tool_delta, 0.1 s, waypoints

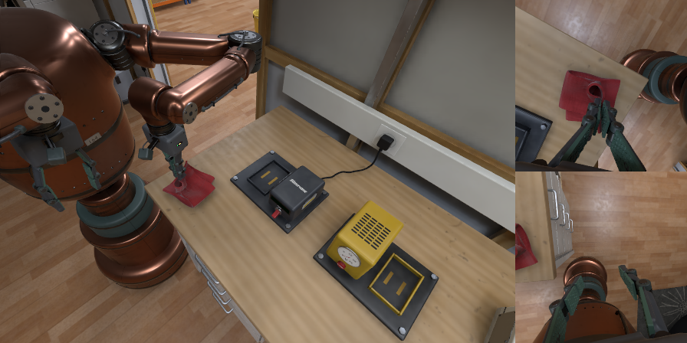R -410 505 329, -10 98 -14, -53 -17 -83, 75. L -219 603 467, 0 100 1, -83 0 56, 4. Camera 1557, 2 78 62, 100 -3 0

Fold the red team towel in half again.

R500499500500500500500 L501513517500501500496
